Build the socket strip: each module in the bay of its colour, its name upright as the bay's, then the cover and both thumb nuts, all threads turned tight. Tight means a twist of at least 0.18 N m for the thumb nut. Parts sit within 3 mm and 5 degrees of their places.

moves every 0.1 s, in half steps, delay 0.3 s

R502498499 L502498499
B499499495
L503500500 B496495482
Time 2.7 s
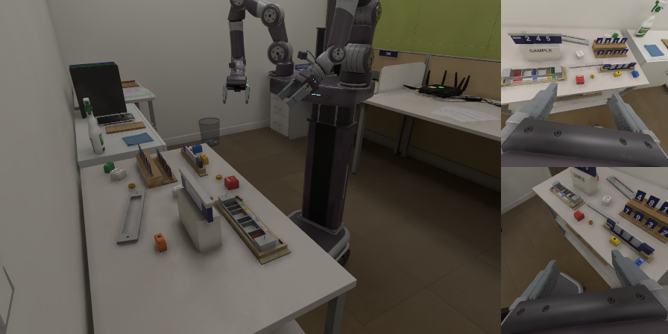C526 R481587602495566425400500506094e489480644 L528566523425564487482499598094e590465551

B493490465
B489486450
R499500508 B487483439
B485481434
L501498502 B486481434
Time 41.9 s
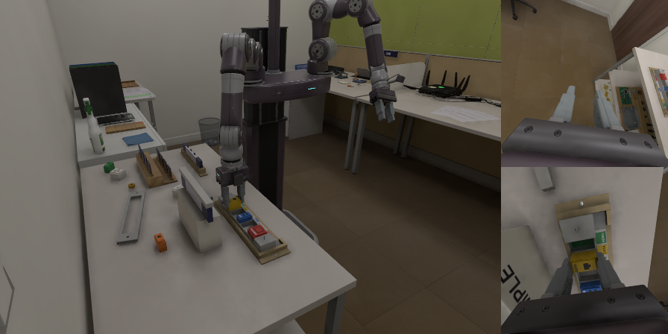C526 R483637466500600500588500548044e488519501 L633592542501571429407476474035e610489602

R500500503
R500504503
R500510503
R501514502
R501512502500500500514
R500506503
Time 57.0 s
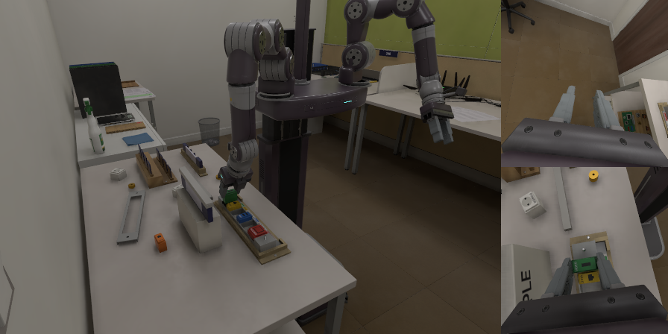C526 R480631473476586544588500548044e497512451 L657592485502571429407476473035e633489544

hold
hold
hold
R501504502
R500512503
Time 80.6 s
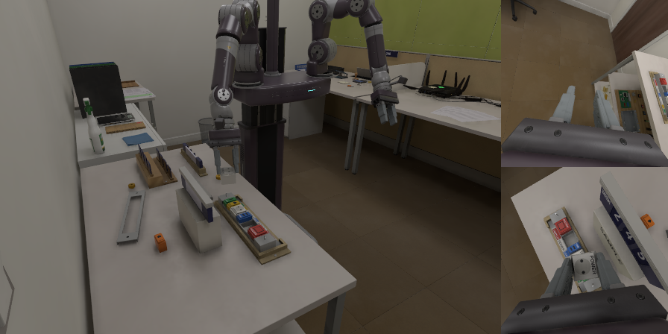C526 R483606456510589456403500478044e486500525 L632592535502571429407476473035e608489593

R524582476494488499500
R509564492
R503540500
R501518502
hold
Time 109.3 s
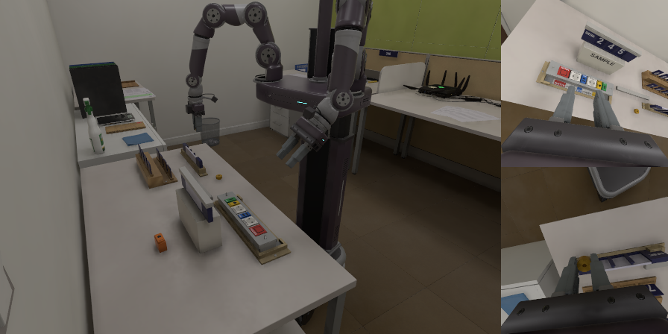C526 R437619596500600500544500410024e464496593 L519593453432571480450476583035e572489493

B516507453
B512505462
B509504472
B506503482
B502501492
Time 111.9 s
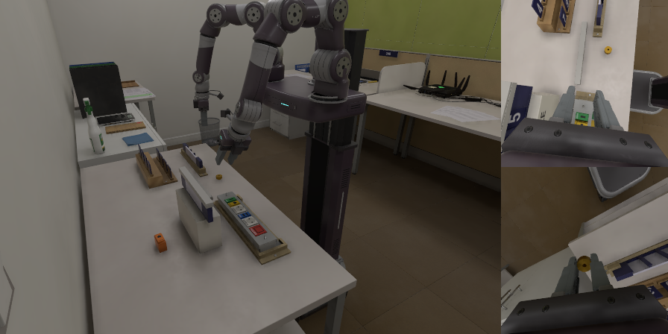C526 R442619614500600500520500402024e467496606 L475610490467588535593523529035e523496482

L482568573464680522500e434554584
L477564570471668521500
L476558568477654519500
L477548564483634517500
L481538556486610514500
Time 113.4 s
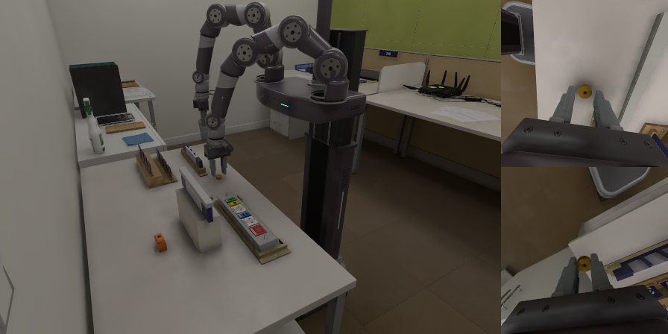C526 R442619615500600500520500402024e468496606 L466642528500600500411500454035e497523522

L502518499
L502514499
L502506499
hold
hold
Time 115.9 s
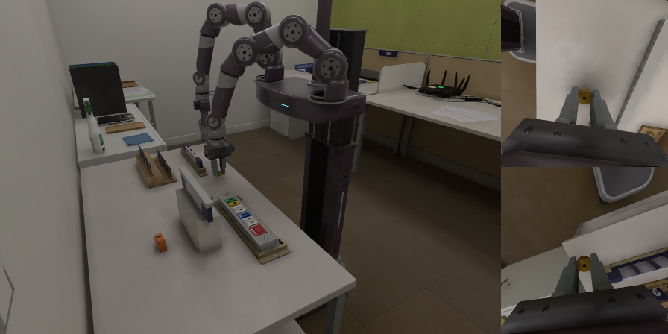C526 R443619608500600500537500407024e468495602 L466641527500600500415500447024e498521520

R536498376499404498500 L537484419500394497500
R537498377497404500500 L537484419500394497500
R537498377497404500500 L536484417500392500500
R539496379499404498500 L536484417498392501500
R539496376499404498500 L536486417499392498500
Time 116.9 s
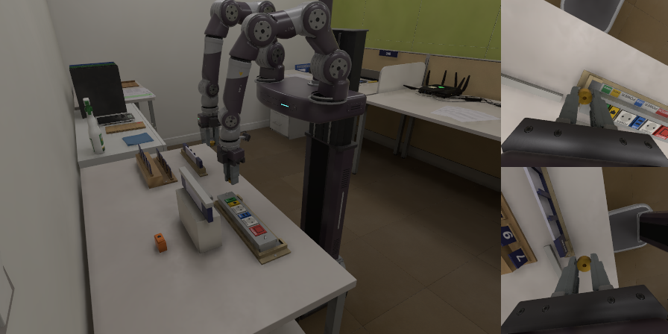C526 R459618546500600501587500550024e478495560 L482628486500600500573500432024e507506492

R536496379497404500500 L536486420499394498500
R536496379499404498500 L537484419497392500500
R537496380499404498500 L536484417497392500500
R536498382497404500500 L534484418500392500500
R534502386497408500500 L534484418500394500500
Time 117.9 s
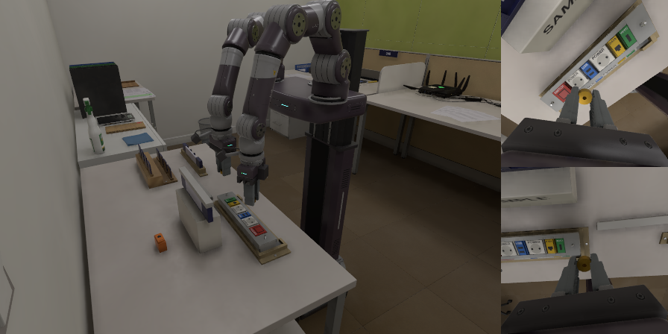C526 R475620484500600501437499578024e494512527 L500621442500600501532499595023e523502465

R500504503 L526526446499426498500
L515534467499456498500
L506530488497484500500
L502518499
hold
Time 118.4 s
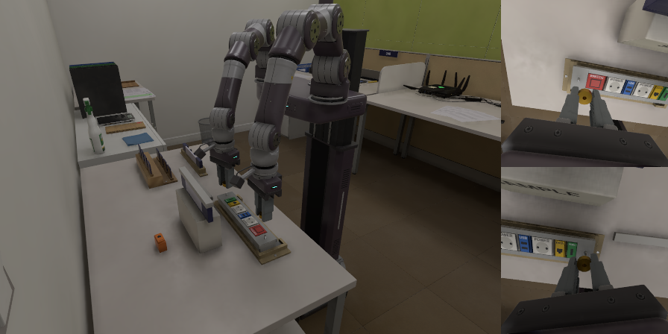C526 R477627478500600500426500567024e494520524 L508621423500600501448499585023e529506455

hold
hold
hold
L500498503
L498498504
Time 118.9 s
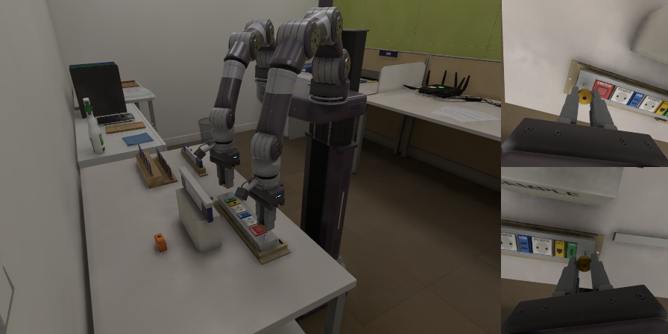C526 R477627478500600500426500567024e494520524 L508626421500600500442500581023e529510453

R499498506 L498498507
hold
hold
hold
R501506502 L503504500
R501516504 L502514499
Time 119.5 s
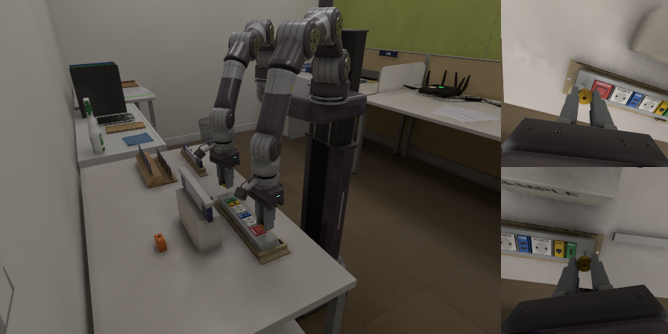C526 R476627478500600500426500567024e494519524 L508626421500600500442500581023e528510453

R501524504498498501500 L502522499
R501526504 L502524499498498501500
R501522504 L503520500
R500514503 L503514503
R500508503 L501508502
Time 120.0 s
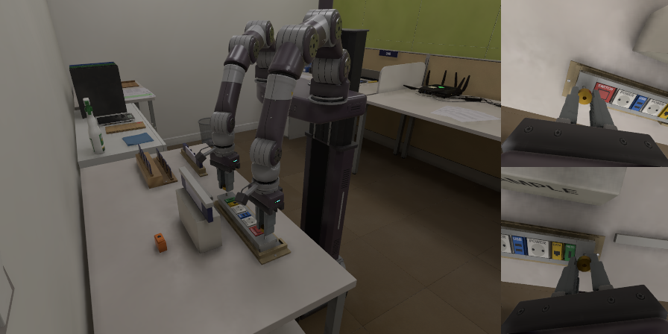C526 R477631478500600500425500566024e494522523 L508630421500600500442500581023e528513452

R501504502 L500504503
hold
hold
hold
hold
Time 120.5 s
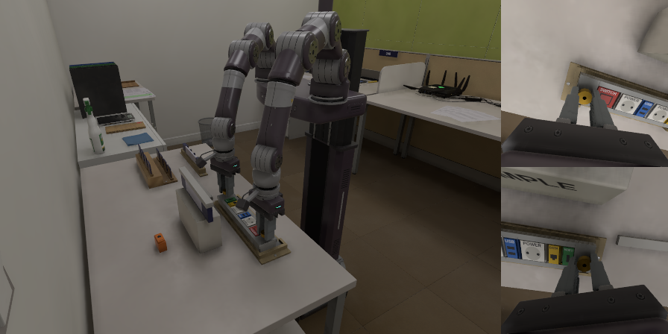C526 R477635478500600500425500566024e494526523 L508634421500600500441500581023e528516451

hold
R500500503 L501500502
R500504503500506500500 L501502502500506500500
R500502503500530500500 L501502502500530500500
R501498502500558500500 L501498502500556500500
R501498504500584500500 L501498502500584500500
R501498504499604498500 L501498502500606500500
R501498504499612498500 L501498502500614500500
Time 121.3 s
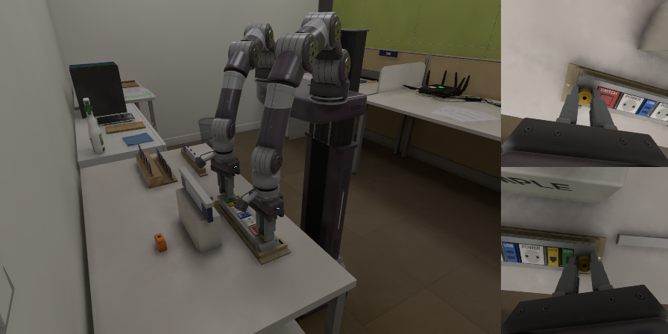C526 R476636478500600500432500573023e494526523 L508634421500600500449500586023e528517451

R501498504499614498500 L501498502499614498500
R501498504500616497500 L503498503499614498500
R501498504499616498500 L503498503499614498500
R501498504499616498500 L501498504499616498500
R501498504499614498500 L501498504499616498500
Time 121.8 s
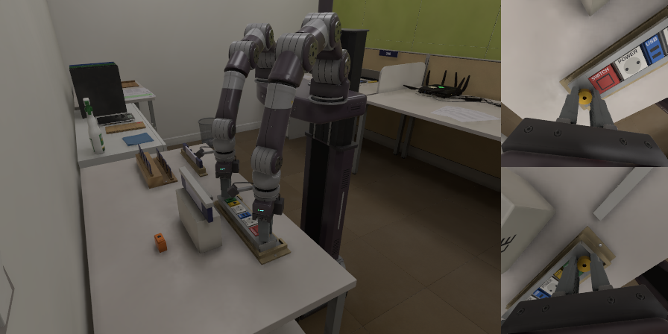C526 R476636478499600500519500598023e494526522 L508634420500600500539500592023e528517451

R501498504499614498500 L501498504500614500500
R501498504499614498500 L501498504500614500500
R501498504499616498500e499508506 L503498503499616498500e497504497
R501498504499616498500 L503498503499616498500
R501498504499614498500 L503498503499614498500
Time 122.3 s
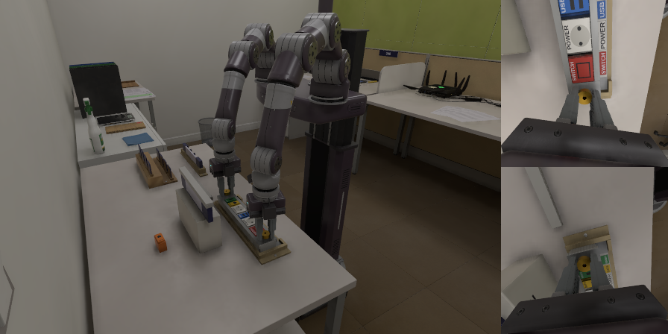C526 R476636478500600501595500530023e494526522 L508635420500600500600500510023e528517450

R502498506500614497500 L503498503499614498500
R502498506500614497500 L503498503499614498500
R502498506499616498500 L503498503499614498500
R502498506499616498500 L503498503499614498500
R504498505497614497500 L503498503497616500500
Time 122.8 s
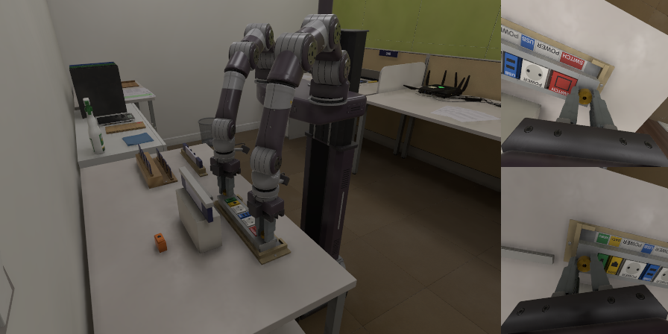C526 R476636478500600500572501431023e494527523 L508635420500600500556500417023e527517450

R503498503497614497500 L503498503497616500500
R503498503497616497500 L503498503497614500500
R503498503499616498500 L503498503497614500500
R503498503499614498500 L503498503497616500500
R503498503499614498500 L503498503497616500500
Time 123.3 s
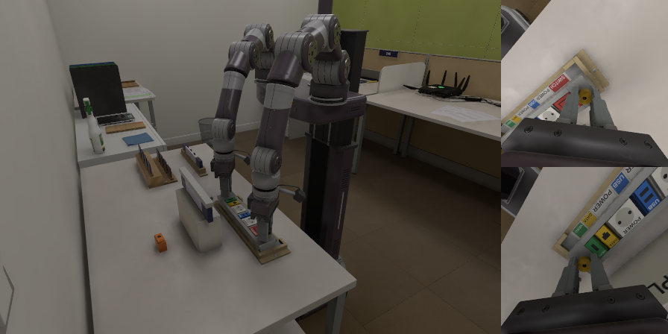C526 R476636479500600500474500404023e494527523 L508635421500600500454500411023e527517450

R503498503499612498500 L503498503497612500500
R503498503499596498500 L503498503499596498500
R503498503499574498510 L503498503500574500510
R503498503499542498500 L503498503500542500500
hold
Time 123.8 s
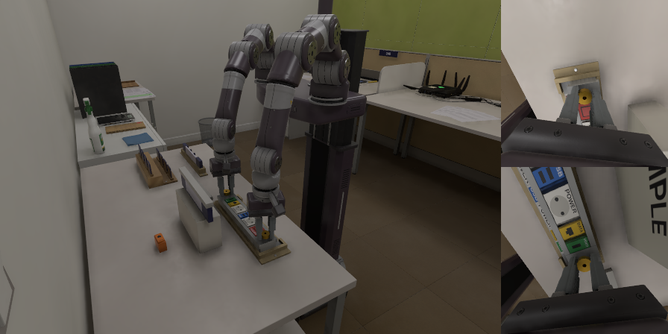C526 R476636479500600500403500477023e494527523 L508635421500600500400500498023e527517450

R500498503500502500500
hold
R501498502
R501498502500494500500 L500496500498494501500
R501498502498470501500 L500496500498470501500
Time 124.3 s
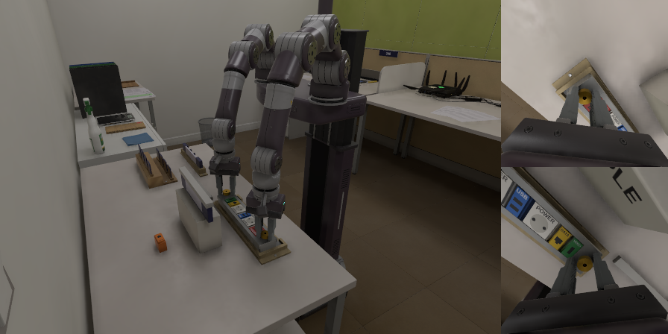C526 R477636479500600500401500512033e494527523 L508635421500600501405500533031e527517450

R500498503498442501500 L500498503500442500500
R501498504500414500500 L500498503500414500500
R500498503500394500500 L501498502500392500500
R500498503501384502500 L501498502500384500500
R501498502500382503500 L501498502500382500500
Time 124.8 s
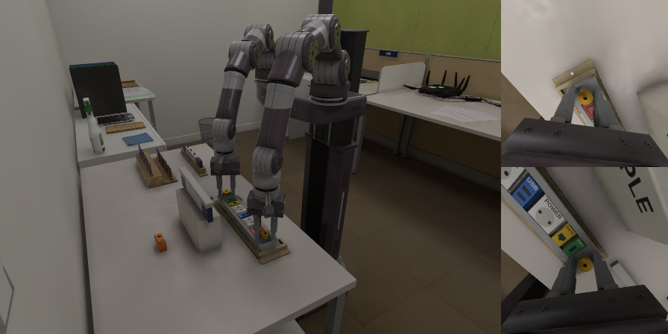C526 R477636479500600500401500490033e494526523 L508635421500600500401500511033e527517450

R501498502498382501500 L500498503500382500500
R501498504500382500500 L500496503501382502500
R500498503501382502500 L500496503500382500500
R501500502501382502500 L501498502500382500500
R501500502500382500500 L501498502500384500500
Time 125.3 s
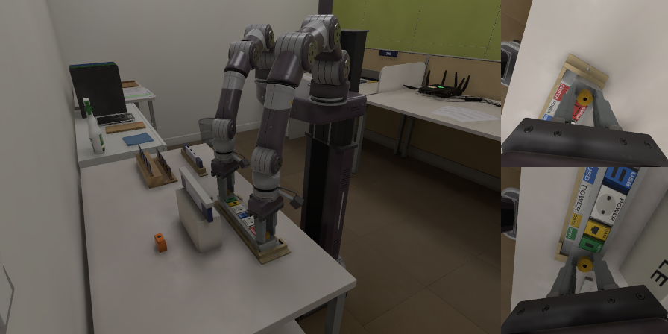C526 R477636479500600500459500409033e494526523 L508635421500600500441500419033e527517450

R500498503498382501500 L501498502498384501500
R500496503498384501500 L500498503498382501500
R501498504500384503500 L501498504501382502500
R501498504501382502500 L500496503501382502500
R501498502501382502500 L501498502500384500500
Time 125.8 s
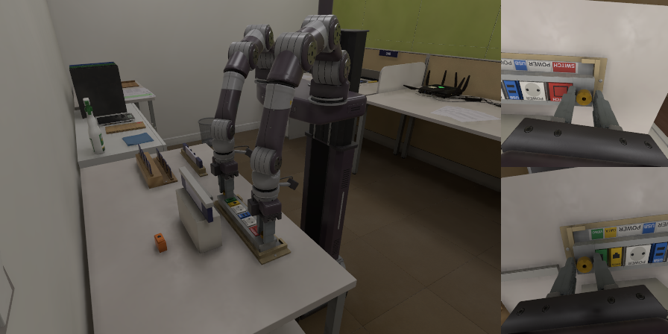C526 R476636479500600500563500423033e493527522 L508635420500600500545500411033e527517450

R501498502500382503500 L501498502500382500500
R501498502498384501500 L500498503501382502500
R500498503501384502500 L500496503500382503500
R500498503501382502500 L503498503500382500500
R501498502498382501500 L503498503500384500500
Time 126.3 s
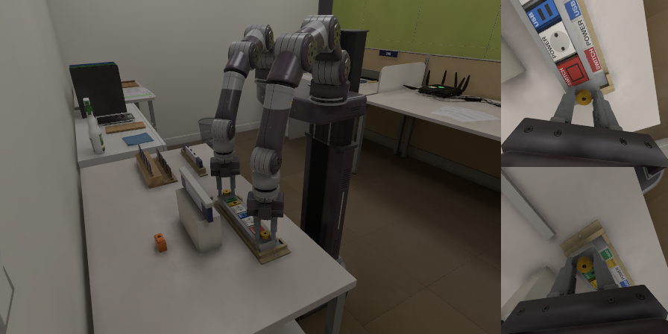C526 R477636479500600500598500521033e494527522 L508635420501600500600499500033e527517450

R501498502498382501500 L500498503500384500500
R501498504500382503500 L500498503500382500500
R501498504500382503500 L500498503498382501500
R501498502501384502500 L501498502498382501500
R501498502500386500500 L501496502500386500500
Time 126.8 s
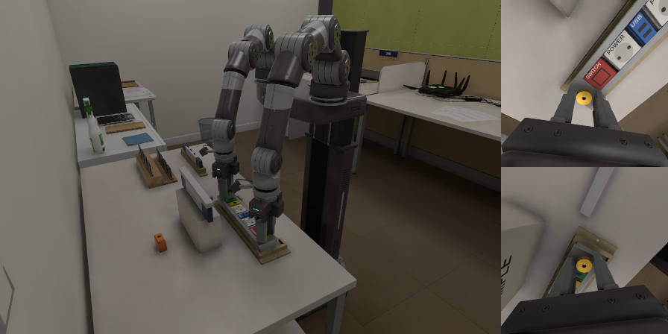C526 R476636479500600500526500597033e494526522 L508635421500600501546499589033e527517450

R500498503500402500500 L501498502500402500500
R500498503498424501500 L500498503500424500500
R501498502498458501500 L500498503500458500500
R503498503500486500500 L500496503498486501500
hold
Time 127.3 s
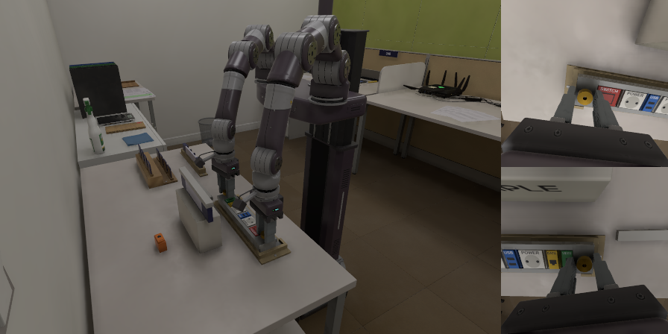C526 R477636479500600500430500572033e493526522 L508635420500600500447500584033e527517450

R500498503
R500498503500500500467 L501498502500502500467
hold
L501498502500500500500
hold
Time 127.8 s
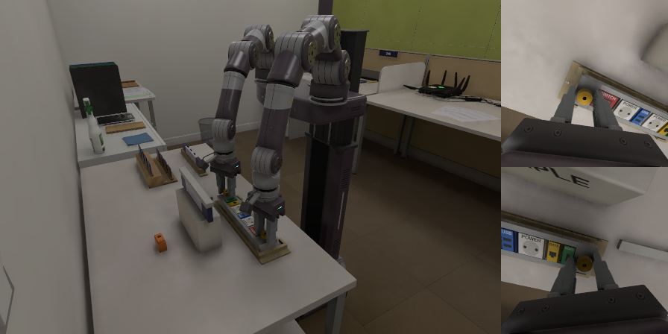C526 R477636479500600500418500557033e494526522 L508635421500600500431500573033e527517450

R500498503500506500500 L501498502500504500500
R500498503500530500500 L501498502500528500500
R500498503500560500500 L501498502500558500500
R501498502499588498500 L501498502500588500500
R501498502499606498500 L501498502499608498500
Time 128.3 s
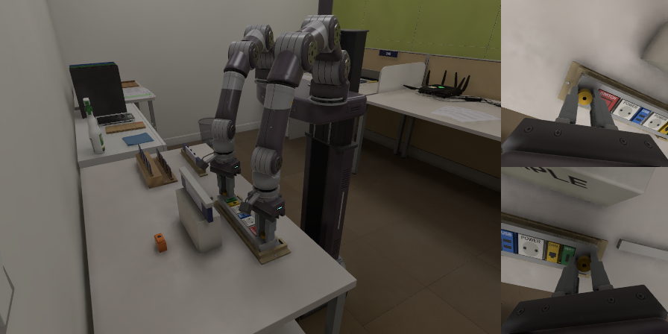C526 R477636479500600500420500560024e494526522 L508635421500600500434500575025e527517450

R501498502499614498500 L501498502499616498500
R500498503500618500500 L501498502500618500500
R501498504499618498500 L501498502500618500500
R501498504499618498500 L501498502499618498500
R501498504499618498500 L500498503499618498500
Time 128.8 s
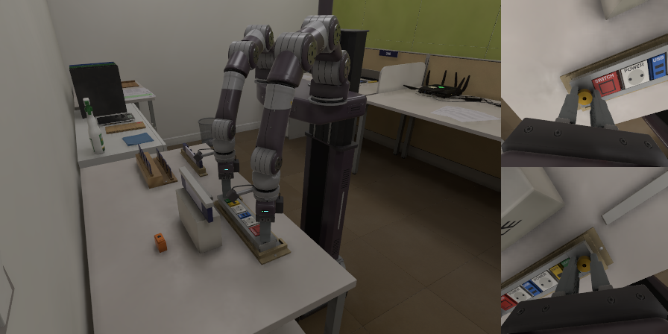C526 R477636478500600500498500600023e494526522 L508635420500600500518500598025e527517450

R501498504499618498500 L500498503499618498500
R501498504499616498500 L500498503500618500500
R501498504499616498500 L501498504500618500500
R501498504497618497500 L501498504497616500500
R501498504497618497500 L501498504499616498500
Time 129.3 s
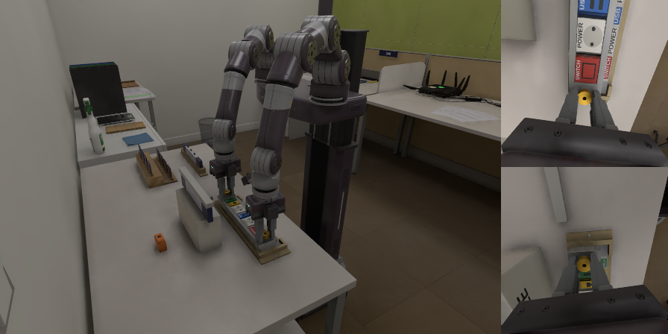C526 R476636478499600500588500547023e494526522 L508635420500600500596500528025e527517450

R501498504500618497500 L501498504500618500500
R501498504500618497500 L501498504500618500500
R501498504497616497500 L501498504499618498500
R501498504497618497500 L501498504499618498500
R503498503497618497500 L503498503499618498500
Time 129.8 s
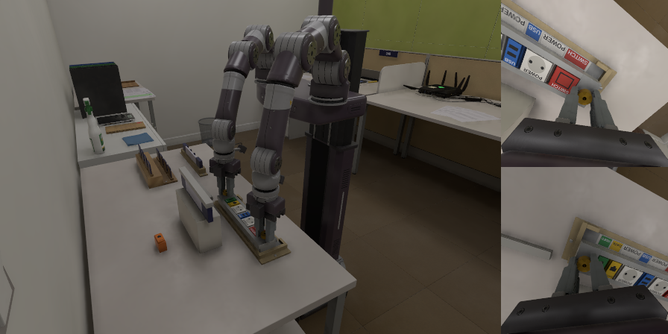C526 R476636478499600501582501443023e494526522 L508635420500600500569500428025e527517449

R503498503497616497500 L503498503499618498500
R503498503497616497500 L503498503499616498500
R503498503499618498500 L503498503497616500500
R503498503499618498500 L503498503497618500500
R503498503499618498500 L503498503499618498500
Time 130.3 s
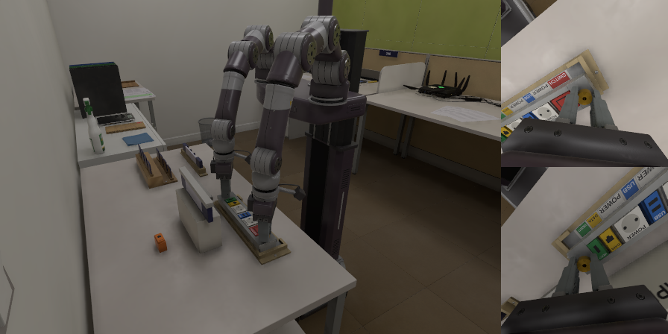C526 R476636479500600500487500401023e493526522 L508635421500600501467500406025e527517449

R503498503499618498500 L503498503499618498500
R503498503499614498500 L503498503500614500500
R501498502499598498500 L503498503500598500500
R501498502499576498510 L503498503500576500510
R501498502497544500500 L503498503498544501508
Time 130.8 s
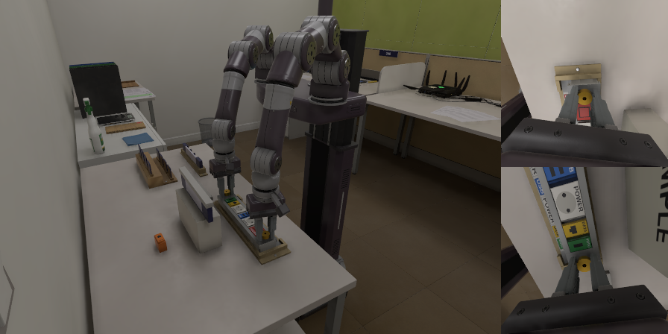C526 R476636479500600501406500466023e493526522 L508635421500600500401500486025e527517449

hold
hold
R500498503500494500500 L498498501500494500500
R500498503500470500500 L498498501500470500500
R501498502500440500500 L501498502500442500500
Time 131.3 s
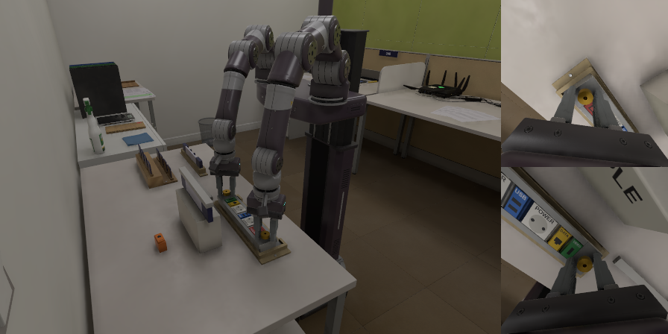C526 R477636479499600500401499512033e494526522 L509635421499600500405499532033e527517449

R501498502500412500500 L501496502500412500500
R501498502500394500500 L500496503500392500500
R501498504500386500500 L500498503500384500500
R501498504500382503500 L501498502500384500500
R500498503500382503500 L501498502500384500500
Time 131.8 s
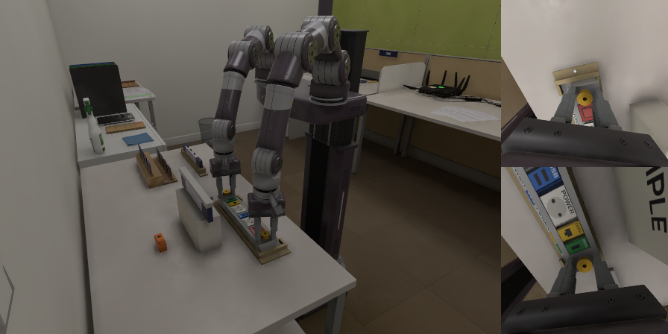C526 R476636478500600500408500462033e493526522 L508635420500600500402500481033e527517449

R501498502500382500500 L501498504501382502500
R501498502500382500500 L501498504501382502500
R501498502498384501500 L501496502500382500500
R500498503500384503500 L501496502500382500500
R500498503501382502500 L500498503500382500500
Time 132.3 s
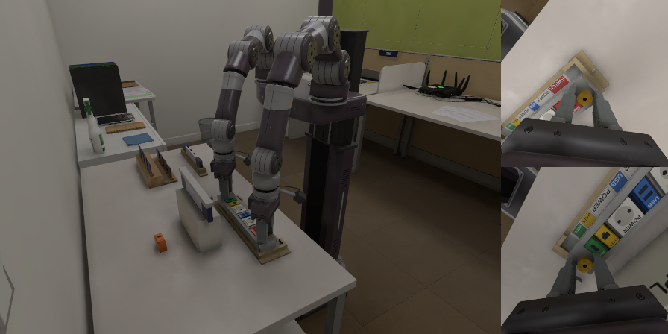C526 R477636479501600500492500400033e493526522 L508635421500600500471500404033e527517449

R503498503501382502500 L500498503500384500500
R501498502498382501500 L501498502501384502500
R500496503498384501500 L501498502500384503500
R500498503501384502500 L500498503500382500500
R501498504501382502500 L500496503500382500500
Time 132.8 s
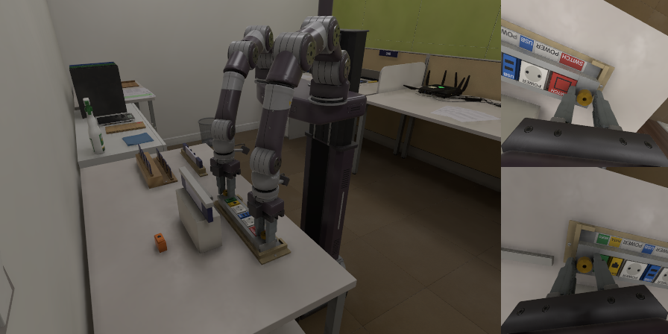C526 R477636479500600500585500447033e493526522 L508635421501600500572500431033e526517449

R501498502500382503500 L501496502500382500500
R501496502500382503500 L501498502500382500500
R501498502500382503500 L500498503500382503500
R500498503500384500500 L500496503498384501500
R500498503500384500500 L503496503500384500500
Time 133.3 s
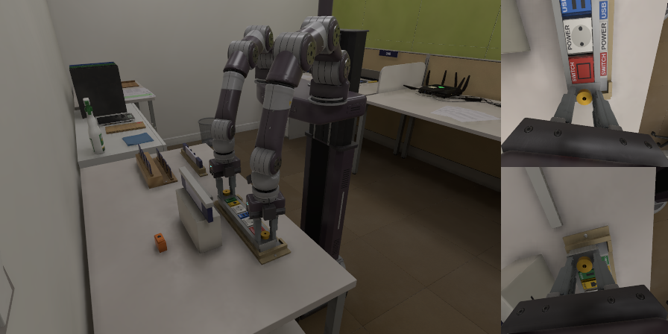C526 R476636479500600500586500552033e493526522 L508635420501600500594499533033e527517449

R500498503498384501500 L501498504500384500500
R501498502500382503500 L500498503500382500500
R501498502500382503500 L500498503498382501500
R501498502498386501500 L501498502498386501500
R501498504500402500500 L501498502501402502500
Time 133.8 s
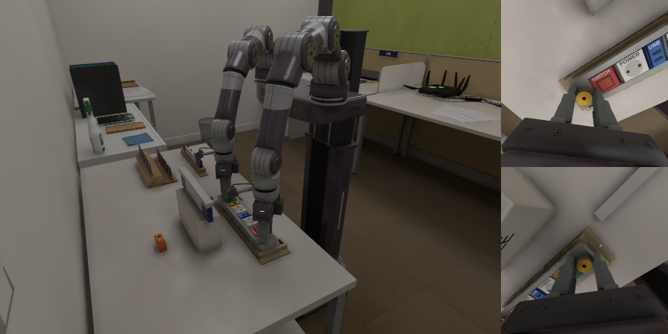C526 R476636479500600500494500600033e493526522 L508635421501600500514500599033e527517449

R501498504501424502500 L501498502501424502500
R500498503498458501500 L500496503500458500500
R501496502498486501500 L500496503499486498500
R500498503500498500500
hold
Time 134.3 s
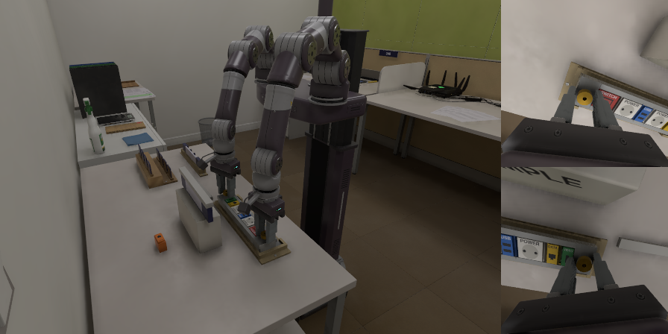C526 R477636479500600500419500559033e493526521 L508635420500600501433499574033e527517449

L501498502
hold
hold
hold
L503496503
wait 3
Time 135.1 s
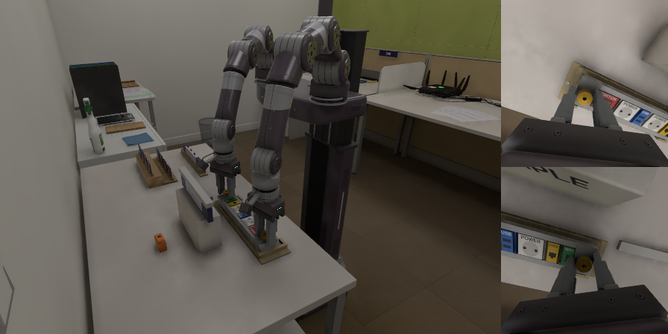C526 R476636479500600500418500557033e493526521 L508635420500600500431500573033e527517449

R503498503500500500467 L501498502500500500467
hold
hold
hold
R500498503500516500500 L501498502498516501500
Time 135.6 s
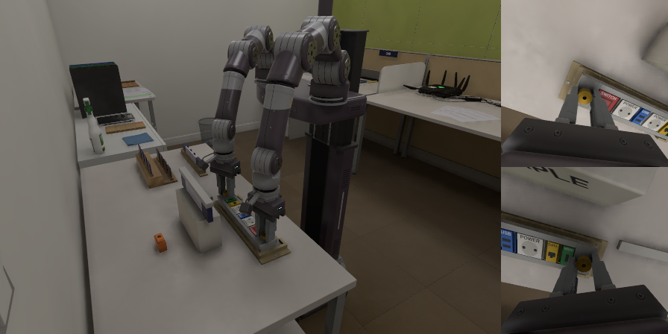C526 R477636479500600500418500557024e493526521 L508635421500600500431500573025e527516449

R500498503500544500500 L501498502498544501500
R500498503499574498500 L501498502500574500500
R500498503499598498500 L501498502500598500500
R500498503499612498500 L500498503500612500500
R499498506502616499500 L500498503499616498500
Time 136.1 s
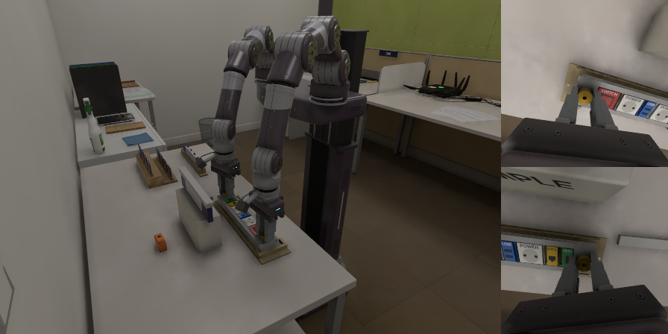C526 R477636478500600500432500574024e493526521 L508635420500600500449500586025e527516449

R499498506500618497500 L500498503499618498500
R501498504499618498500 L501498502500618500500
R499498506499618498500 L503498503500618500500
R499498506499618498500 L503498503499618498500
R501498507500618497500 L501498504499618498500
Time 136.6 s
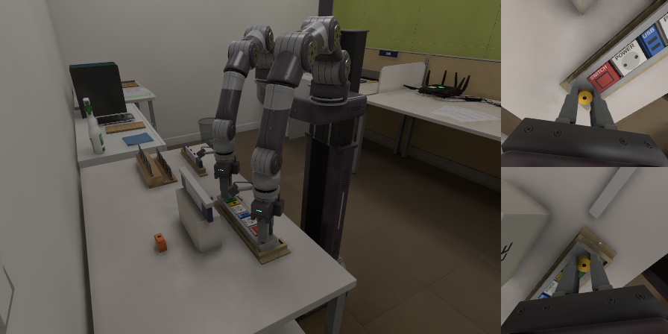C526 R477636478500600500530500595023e493526521 L508635420500600500549500587025e527516449

R501498507500618497500 L501498504500618500500
R501498507500618497500 L502498506500618500500
R501498507500618497500 L504498505499616498500
R503498507500618497500 L504498505499616498500
R503498507500618497500 L504498505499618498500
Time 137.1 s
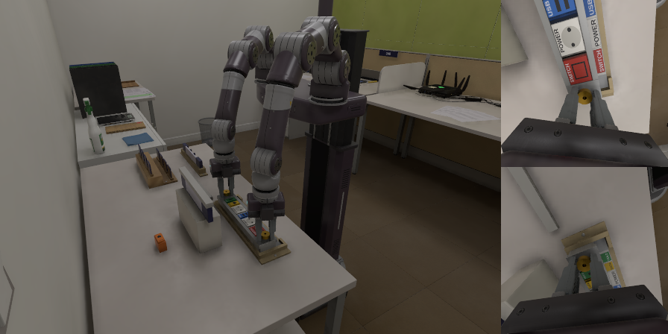C526 R476636478500600500599500517023e493526521 L508635420500600500600500496025e527516449

R502498506500618497500 L504498505499618498500
R502498506500616497500 L504498505499616498500
R502498506497616497500 L505498503499618498500
R504498505497618497500 L505498503499618498500
R504498505497618497500 L505498503499618498500
